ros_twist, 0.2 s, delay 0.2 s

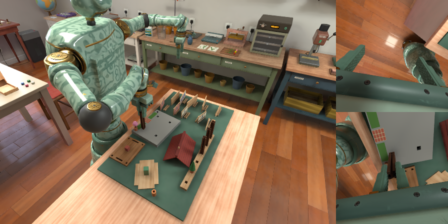R 324 -139 128, 0 0 -100, 94 -34 0, 16. L 378 481 193, 0 0 -100, 0 -100 0, 110. Base. Camera 619 -767 710, -19 74 -64, 97 26 1

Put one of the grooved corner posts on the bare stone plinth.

right_twist: {linear: {x: -0.002, y: 0.000, z: -0.022}, angular: {x: 0.00, y: 0.00, z: 0.00}}
right_gripper: {position: 0.000}
left_twist: {linear: {x: 0.000, y: 0.000, z: 0.000}, angular: {x: 0.00, y: 0.00, z: 0.00}}
left_gripper: {position: 0.110}
cmd_vel: {linear: {x: 0.000, y: 0.000}, angular: {z: 0.00}}
